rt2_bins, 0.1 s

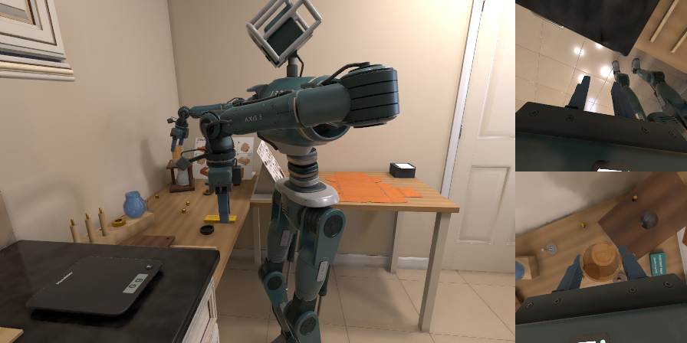R 374 -674 271, 28 -20 -94, -61 -79 -2, 58. L 371 272 272, -1 0 -100, -35 -94 0, 37. Base. Camera 515 830 536, -37 -89 -28, -92 39 -3

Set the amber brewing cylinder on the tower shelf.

0 122 111 131 129 128 122 135 128 128 128 128 128 128 170 128 128 128
